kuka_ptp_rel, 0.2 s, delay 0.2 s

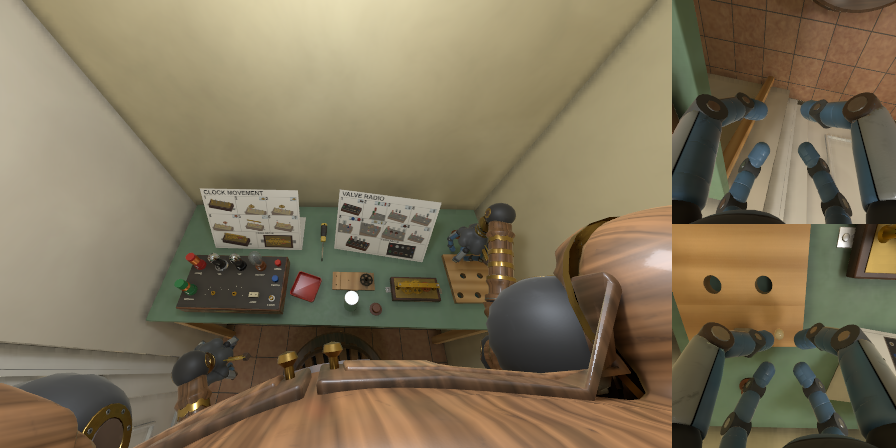R joints -69 -25 98 101 25 -103 -59, 416 -619 105, 0 0 -100, 82 57 0, 40, tips 0 -30 178, 30 0 179, 0 30 179, -30 0 179. L joints 4 -47 15 129 4 -72 28, 213 390 36, 15 16 -98, -72 -66 -22, 59, tips 0 40 179, 39 0 179, 0 -39 179, -39 0 179. Torso joints 559. Base. Camera 99 -16 990, 53 -10 -84, -19 -98 0

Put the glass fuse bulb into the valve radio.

R: PTP_REL {A1 0.08, A2 0.02, A3 -0.15, A4 -0.37, A5 -0.04, A6 0.39, A7 -0.11}
R: GRIP(40.2)
L: PTP_REL {A1 0.00, A2 0.01, A3 -0.03, A4 0.01, A5 -0.05, A6 -0.03, A7 0.02}
L: GRIP(59.9)
